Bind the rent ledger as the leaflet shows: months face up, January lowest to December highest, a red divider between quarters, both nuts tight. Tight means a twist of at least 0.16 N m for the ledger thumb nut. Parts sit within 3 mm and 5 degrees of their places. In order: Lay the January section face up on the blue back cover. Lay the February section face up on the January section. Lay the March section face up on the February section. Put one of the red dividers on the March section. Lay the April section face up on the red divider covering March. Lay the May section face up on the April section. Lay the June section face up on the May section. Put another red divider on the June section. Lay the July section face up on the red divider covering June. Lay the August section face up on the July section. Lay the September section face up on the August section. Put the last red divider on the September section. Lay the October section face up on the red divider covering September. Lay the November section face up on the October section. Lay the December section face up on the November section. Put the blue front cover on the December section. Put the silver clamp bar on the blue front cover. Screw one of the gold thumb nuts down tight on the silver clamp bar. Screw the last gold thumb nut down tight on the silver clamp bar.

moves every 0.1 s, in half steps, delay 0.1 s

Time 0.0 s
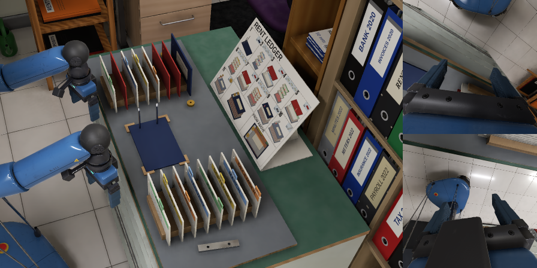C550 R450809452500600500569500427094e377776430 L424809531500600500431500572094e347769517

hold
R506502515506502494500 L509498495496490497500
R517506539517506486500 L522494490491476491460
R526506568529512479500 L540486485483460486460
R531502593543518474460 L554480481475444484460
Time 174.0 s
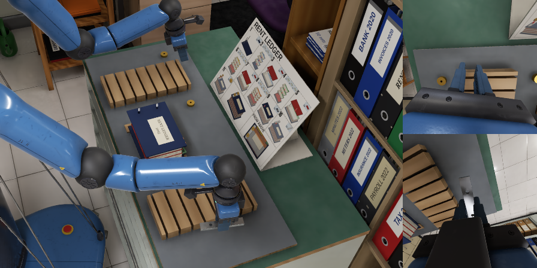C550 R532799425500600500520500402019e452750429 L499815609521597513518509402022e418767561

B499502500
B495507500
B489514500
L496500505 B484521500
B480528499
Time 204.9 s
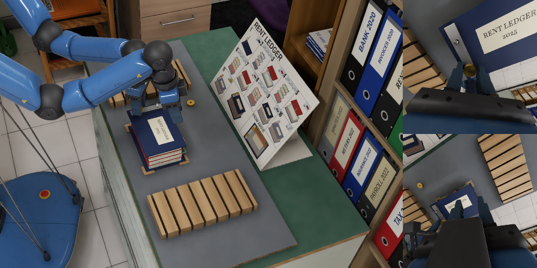C550 R499775497522597504510501401034e415753484 L467805530500600500480500402031e395762563

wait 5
R498498501 L498500501
hold
hold
hold
L499500498500450500500
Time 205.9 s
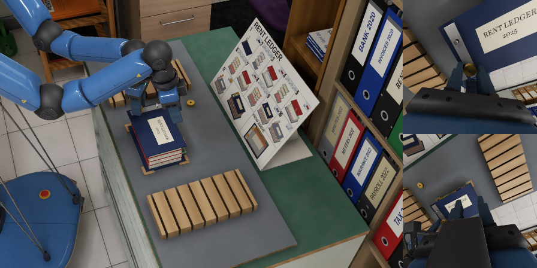C550 R498775497522597504510501401034e415753484 L466805531500600500480500402031e395762563

R498500501 L499500498500402500500
L498500501500386500500
L498498501500384500500
L500498500500382500500
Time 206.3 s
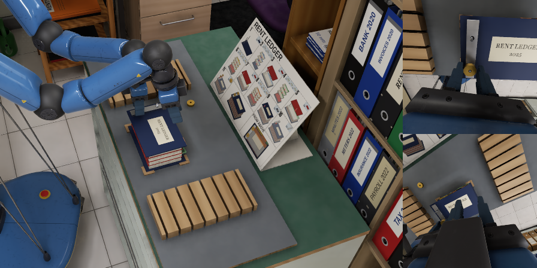C550 R498775497522597504510501401034e414753484 L466805530500600500547500412031e395763563

L500500500500384500500
L500500500501384502500
L500500500501384502500
L500498500500386500500
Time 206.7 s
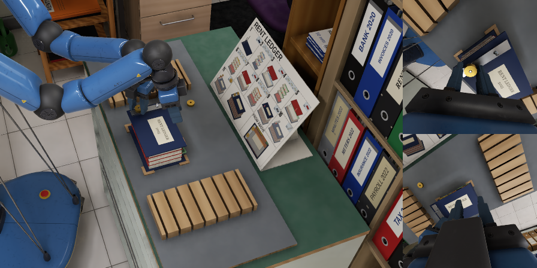C550 R498775497522597504510501401034e414753484 L466805530500600500598500480031e395762563

L500498500500384500500
L498500501500384500500
L498500501500384500500
L500500500500384500500
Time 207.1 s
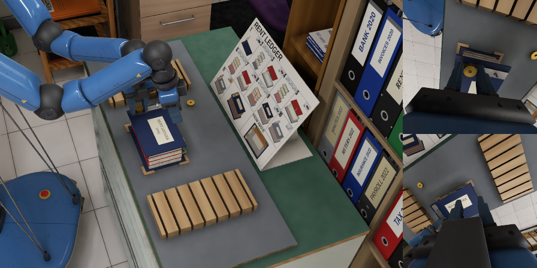C550 R498775497522597504510501401034e414753484 L466805531500600500571500571031e395763563

L499498498500384500500
L499498498500384500500
L500500500500384500500
L500500500500384500500
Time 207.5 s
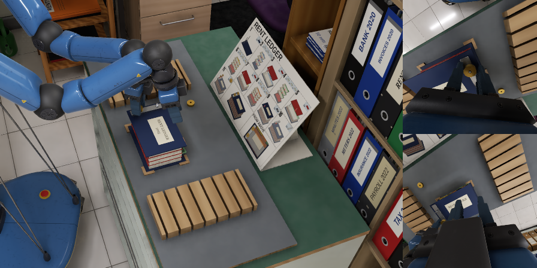C550 R498775497522597504510501401034e414753484 L466805530500600500501500600031e395763563

L500500500500384500500
L498498501500384500500
L498498501500384500500
L500500500500384500500
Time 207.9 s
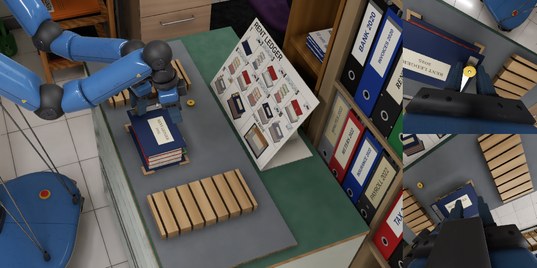C550 R498775497522597504510501401034e414753484 L466805530500600500424500565031e395762563

L500500500500384500500
L500500500500384500500
L500498500500384500500
L500498500499384498500
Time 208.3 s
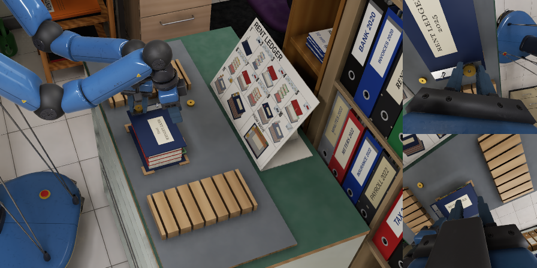C550 R498775497522597504510501401034e414753484 L466805530500600500402500482031e395762563

L500500500499392498469
L498500501500430500500
L498500501500482500500
L500500500500544500500
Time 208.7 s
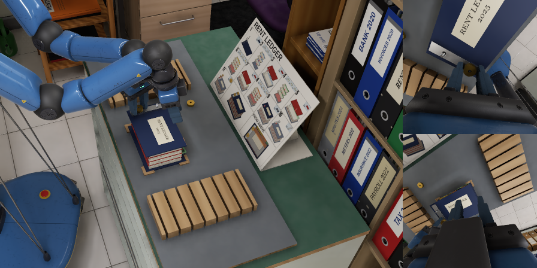C550 R498775497522597504510501401034e414753484 L466805531500600500431500428026e395763563

L499500498500592500500
L499500498500612500500
L499500498500616500500
L499500498500616500500
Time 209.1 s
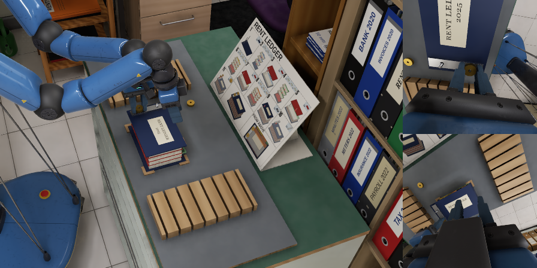C550 R498775498522597504510501401034e414753484 L466805531500600500401500486024e395762563

L497500499500616500500
L497500499500616500500
L496500497500618500500
L496500497500616500500
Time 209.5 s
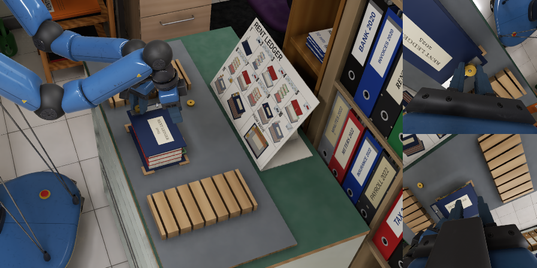C550 R499775497522597504510501401034e414753484 L467805531500600500426500568024e395762563

L495500498500616500500
L496500500500618500500
L496498500500616500500
L496498500500616500500
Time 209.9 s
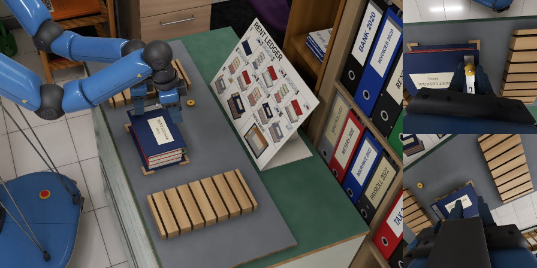C550 R499775497522597504510501401034e414753484 L467805530500600500506500600024e395762563

L496498500500616500500
L496498500500616500500
L497498502500616500500
L497498502500616500500
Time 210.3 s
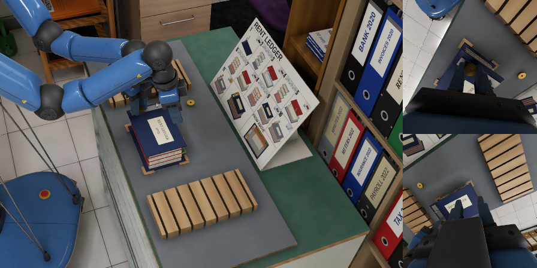C550 R499775497522597504510501401034e414753484 L467805530500600500580500559024e395762563

L497498502500616500500
L497498502500618500500
L498498501500620500500
L498498501500620500500
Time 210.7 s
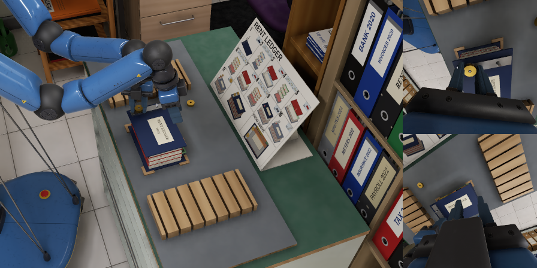C550 R498775497522597504510501401034e414753484 L466805530500600500597500477027e395762563

L497498499500618500500
L497500499500618500500
L498500501500610500500
L498500501500568500500
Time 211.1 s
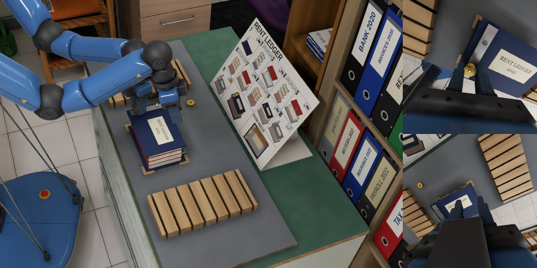C550 R498775497522597504510501401034e414753484 L466805530500600500544500410027e395762563

L500500500500526500500
hold
hold
L500498500500522500500
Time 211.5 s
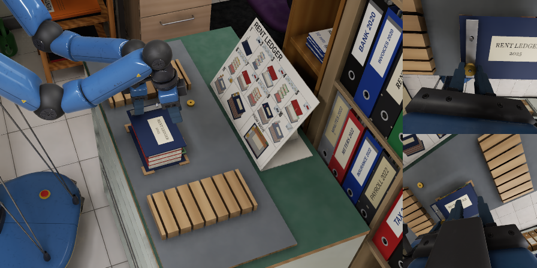C550 R498775497522597504510501401034e414753484 L466805530500600500525500403024e395762563

L500498500500540500500
L500500500500532500500
hold
hold
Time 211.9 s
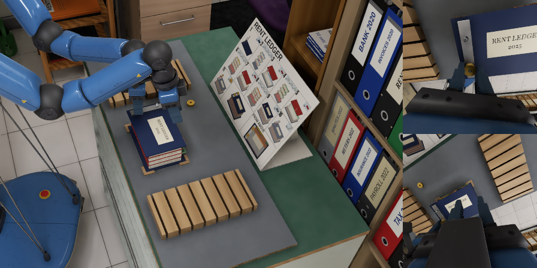C550 R498775497522597504510501401034e414753484 L466805530500600500506500400025e395762563

L500500500500502500511
hold
hold
hold
hold
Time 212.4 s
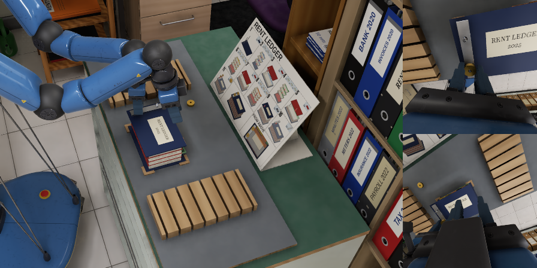C550 R498775497522597504510501401034e414753484 L466805530500600500506500400036e395762563

hold
L498496501
L498484501
L500474500
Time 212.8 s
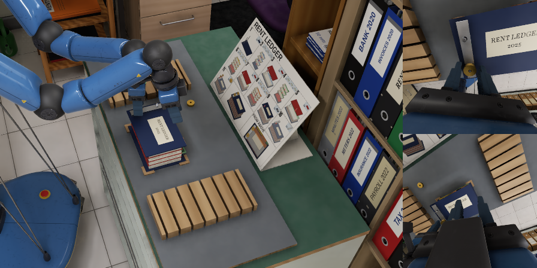C550 R498775497522597504510501401034e414753484 L466804531500600500505500400036e395762563

L505474497498500497500
L510478494497500495500
L510482494499500494500
L511484496499500494500
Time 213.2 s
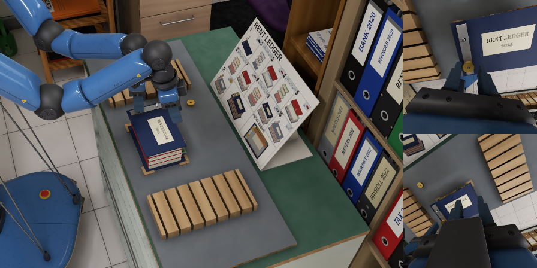C550 R498775497522597504510501401034e414753484 L468799530503600499505499400036e396762562

L505490497
L502496499
hold
hold
B502501500
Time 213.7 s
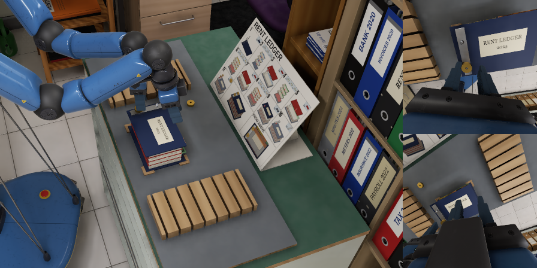C550 R498775497522597504510501401034e414753484 L469798529504600498505498400036e397761562

B507503501
B515505502
B521506502
B523507502
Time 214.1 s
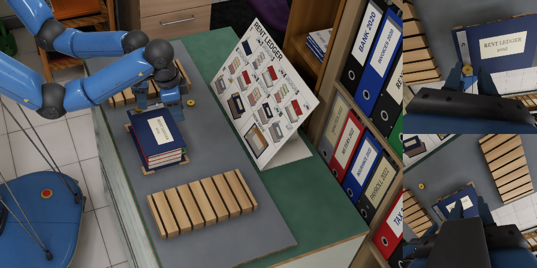C550 R502774499523597504511501401034e420753487 L472797531505600498505498400036e402761565

B522507502
B517505501
B510503501
hold
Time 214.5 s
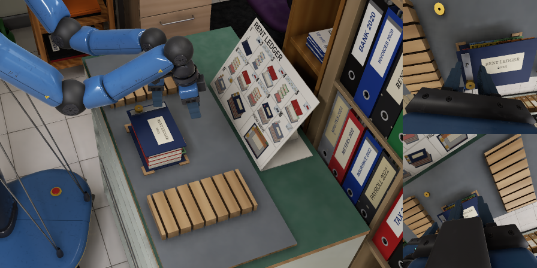C550 R513776504522598504511501401034e428753490 L483798535504600498506498400036e409761567

hold
hold
hold
hold
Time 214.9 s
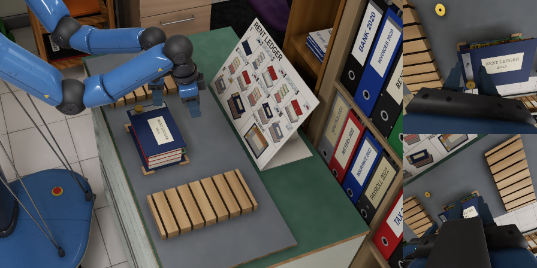C550 R511774503523597504511501401034e428753490 L481797535505600498506498400036e409761567

hold
hold
hold
hold
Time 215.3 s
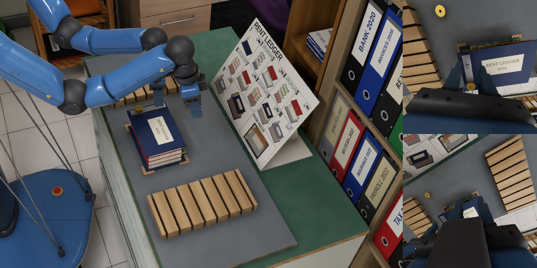C550 R512775504522597504511501401034e428753490 L482798535504600498506498400036e409761568

hold
L510498501497476499500
L523496503497450499500
L533494506496426500500
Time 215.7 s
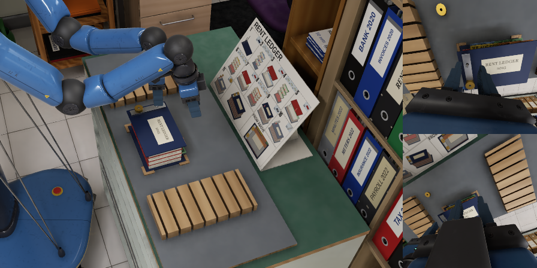C550 R511775503523597504511501401034e428753490 L483797535505600498519497402036e411761567

L537492509495408498500
L536494512493402499500
L536494512493400499500
L533496514493398499500
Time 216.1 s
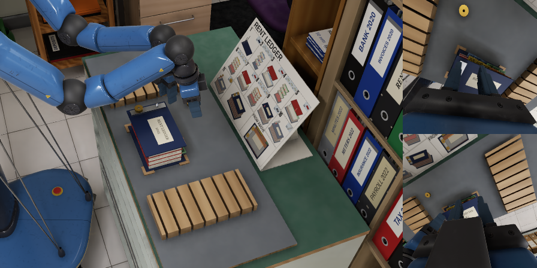C550 R512775504522597504511501401034e428753490 L491796537507600497576493436036e416757567

L533498514493398499500
L531502515492400502500
L530502517492400502500
L527506519492400502500
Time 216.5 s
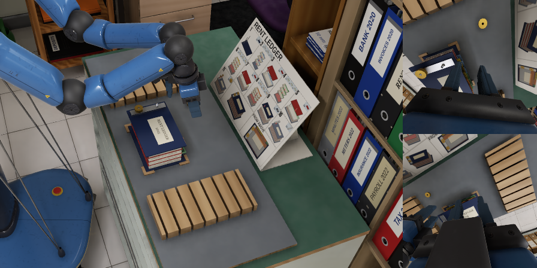C550 R512775504522597504511501401034e428753490 L499796540508600497599493507036e421753568

L522506520492400502506
L520508519492400502500
L519510522494398501500
L517512522495400503500
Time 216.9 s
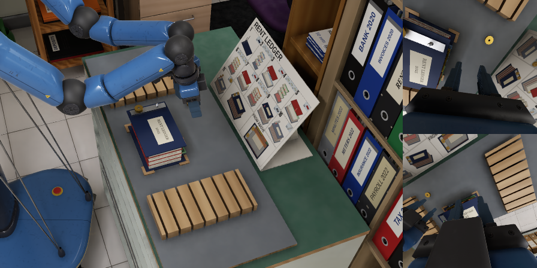C550 R512775504522597504511501401034e428753490 L504798545508600498566497575036e424751570

L514516522493400504500
L514518524493400504500
L512520525495400503500
L507520526495400503500
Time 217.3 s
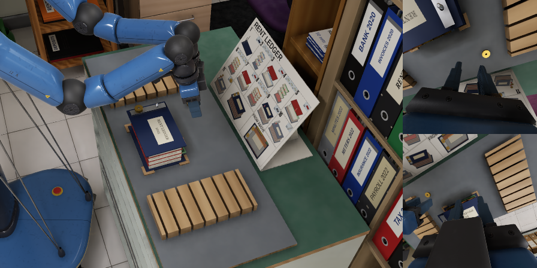C550 R512775504522597504511501401034e428753490 L507802550506600498496502600037e427749571

L505524525496400505500
L503526526496398505500
L500528525497400504500
L497528527497400504500
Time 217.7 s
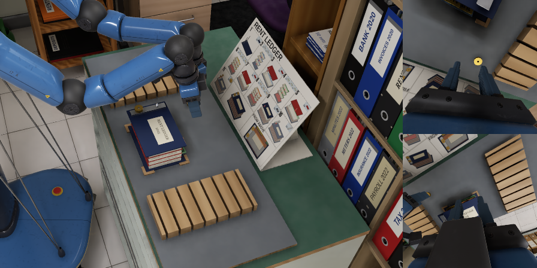C550 R512775504522597504511501401034e428753490 L508808556503600499428503569042e428748574

L495530528498404505500
L492526523500418504500
L495518516501440502500
L496510509500468500500
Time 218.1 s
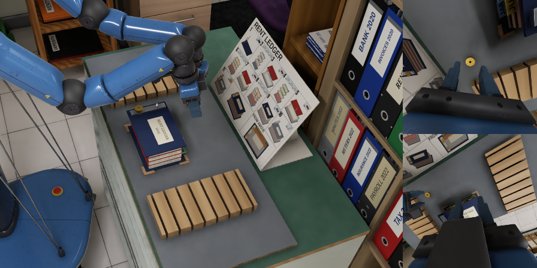C550 R512775504522597504511501401034e428753490 L507814561500600500401500510042e429748576

L499502503500490500500
hold
L500500500500500500500
hold
